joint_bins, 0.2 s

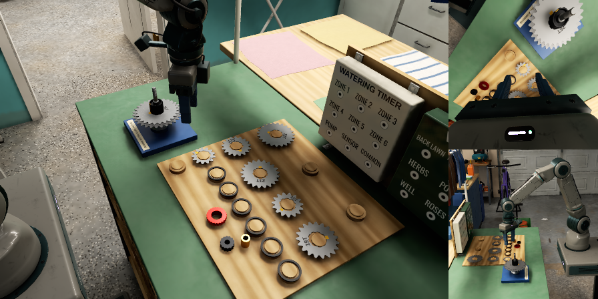R joints -29 17 -17 111 6 52 48, 489 110 1011, 0 0 -100, 63 78 0, 52. Torso joints 517. Base. Camera 230 -464 1461, 39 63 -67, 86 -51 1

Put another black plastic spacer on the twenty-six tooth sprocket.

145 136 121 131 135 119 120 121 128 128 128 128
